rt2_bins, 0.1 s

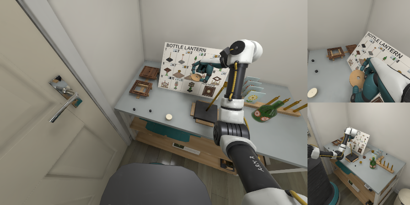R 604 -191 923, -18 36 -91, 89 46 0, 32, tips 17 15 109, 16 79 109, 6 45 63, -10 43 57, -22 42 51. Base. Head 4 46. Camera 139 2 1320, 59 5 -81, 7 -100 -1

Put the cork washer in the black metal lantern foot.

0 121 113 137 128 128 119 210 128 128 128 128 128 128 128 128 128 128 128 128 128 128 128 128 128 128 128 128
